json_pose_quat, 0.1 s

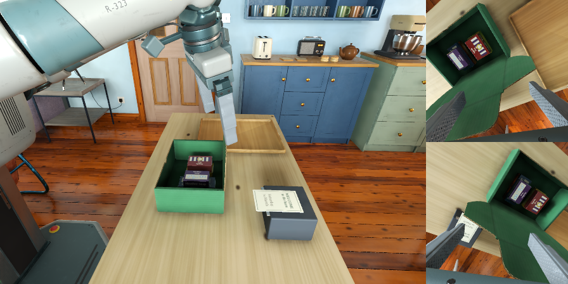R 779 -132 285, 18 24 -95, -39 91 16, 117. L 779 123 290, 18 -24 -95, 39 91 -16, 116. Base. Camera 784 -593 497, -3 87 -50, 100 4 1
{"right": {"position": [0.779, -0.132, 0.285], "rotation": [0.111, -0.190, 0.970, 0.102], "gripper": 0.117}, "left": {"position": [0.779, 0.123, 0.290], "rotation": [0.115, 0.189, 0.970, -0.104], "gripper": 0.116}, "base": [0.000, 0.000, 0.000]}

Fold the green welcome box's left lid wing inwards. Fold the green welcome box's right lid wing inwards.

{"right": {"position": [0.796, -0.120, 0.289], "rotation": [0.124, -0.199, 0.966, 0.107]}, "left": {"position": [0.797, 0.125, 0.290], "rotation": [0.125, 0.201, 0.966, -0.107]}}
